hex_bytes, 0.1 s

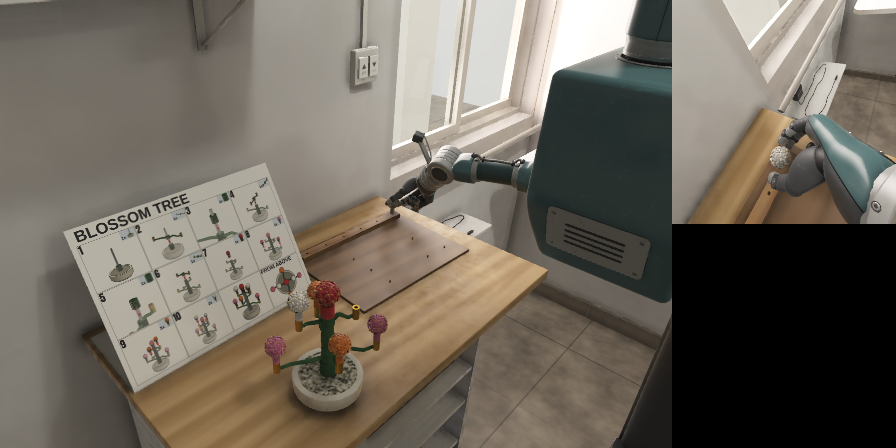R 163 641 1232, -74 66 13, 47 37 80, 44, tips 15 17 125, 24 76 125, 6 77 126, -10 40 66, -21 39 59. Camera 703, 0 50 87, 100 -1 0

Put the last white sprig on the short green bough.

8007FF8008008008008BC800800800800800800800800800800800800800800800
